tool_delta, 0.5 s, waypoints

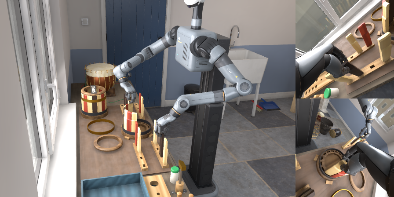R -95 767 1723, 0 100 -3, 66 -2 -75, 6, tips 17 35 123, 25 58 124, 6 57 125, -14 42 57. L 109 801 1349, 0 100 0, 97 0 24, 11, tips 17 -33 123, 25 -61 124, 6 -60 124, -13 -40 66. Base. Camera 980, 1 40 92, 100 -3 0

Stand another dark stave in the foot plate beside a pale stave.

R499496506500500500494t505534483i499482492m500482491r500499500 L500500500500500500489t504467484i499518493m500516492r500500495 B500500500
